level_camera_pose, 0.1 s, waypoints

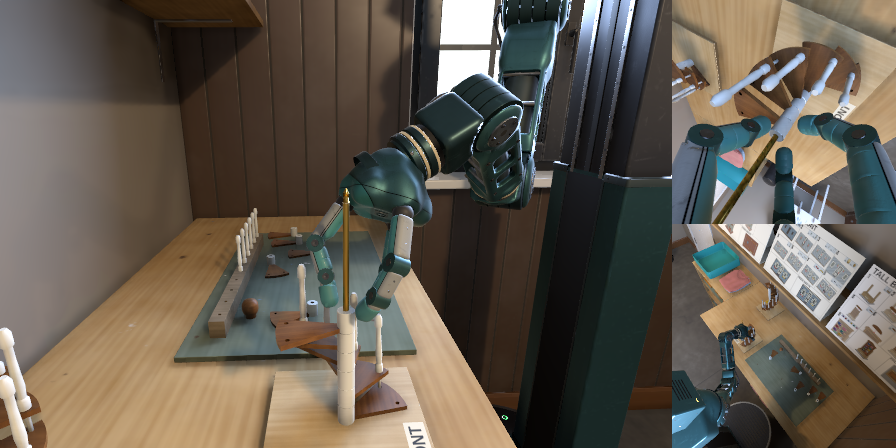R 17 186 353, -31 86 -41, 95 25 -19, 31, tips 0 -24 152, 21 12 152, -21 12 152. Base. Camera 337, 0 28 96, 100 1 0
R504546338469586459595525481031t500500500i500500500m500500500 B500500500

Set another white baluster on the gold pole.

R506539348469586459595525481023t500504500i496498500m504498500
